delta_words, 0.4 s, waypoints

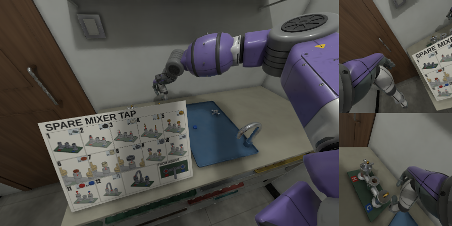R -47 325 496, 0 100 0, -60 0 80, 19, tips 17 23 106, 17 70 108, 6 44 74, -10 40 66. L -396 166 88, 0 100 0, 41 0 -91, 96, tips 15 12 123, 21 -106 124, 4 -106 125, -13 -107 122. Base. Head -24 41. Camera 484, 0 66 75, 100 0 0

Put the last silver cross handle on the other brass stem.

R right 148 down 16 away 24 cw 14 open 1t500500501i500500500m500500500r500500500 L up 1 tipaway 0
